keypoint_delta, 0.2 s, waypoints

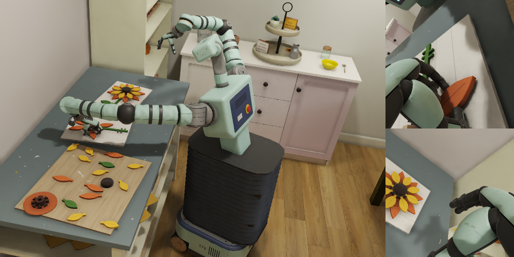R -55 874 2036, 0 100 0, -87 0 50, 81, tips 13 -10 103, 18 89 104, 3 90 105. L -372 1163 1597, 1 100 0, -94 1 -33, 17, tips 14 -19 90, 14 -59 92, 5 -37 56. Base. Camera 1173, 6 56 83, 100 -10 0

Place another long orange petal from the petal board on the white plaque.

R500500500t500500500 L500500500496500499504500502t500501500i500500500m500500500 B500500500
